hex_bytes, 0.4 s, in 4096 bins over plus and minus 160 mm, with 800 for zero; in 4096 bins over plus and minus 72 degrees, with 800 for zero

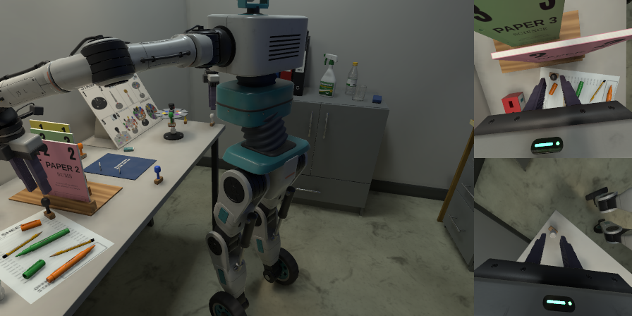R -117 447 1495, -1 100 0, 27 0 -96, 38. L -532 449 700, 5 99 16, 96 0 -26, 38. Base. Camera 1313, 1 44 90, 100 -2 0

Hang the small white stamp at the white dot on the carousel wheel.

7F38098CF800800800B4F800800800800800800B4E800800800
